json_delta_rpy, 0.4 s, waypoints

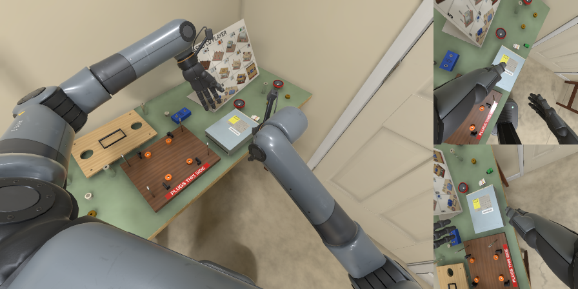R 498 105 1013, 5 88 -47, 36 -45 -82, 28, tips 58 103 74, 33 143 96, 6 153 101, -22 144 97. L 579 191 1070, -53 -70 -48, -57 -12 81, 28, tips 58 -103 74, 33 -143 97, 6 -153 102, -22 -144 97. Base. Camera 120 25 1493, 57 20 -80, 34 -94 0

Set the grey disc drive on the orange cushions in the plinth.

{"right": {"position": {"x": 99.2, "y": 5.6, "z": -18.4}, "rotation": {"roll": 6.3, "pitch": -1.2, "yaw": -25.2}, "thumb": {"thumb_x": -0.3, "thumb_y": 0.1, "thumb_z": 0.0}, "index": {"index_x": -0.5, "index_y": 0.3, "index_z": 0.8}, "middle": {"middle_x": 0.0, "middle_y": -0.5, "middle_z": -0.1}, "ring": {"ring_x": 0.2, "ring_y": 0.1, "ring_z": 0.5}}, "left": {"position": {"x": 82.0, "y": 0.3, "z": -73.0}, "rotation": {"roll": -7.4, "pitch": 5.2, "yaw": 17.8}, "grip": 0.30, "thumb": {"thumb_x": -0.2, "thumb_y": -0.5, "thumb_z": 0.2}, "index": {"index_x": 0.1, "index_y": 0.0, "index_z": 0.0}, "middle": {"middle_x": 0.0, "middle_y": -0.4, "middle_z": -0.5}, "ring": {"ring_x": 0.4, "ring_y": -0.7, "ring_z": -0.4}}}
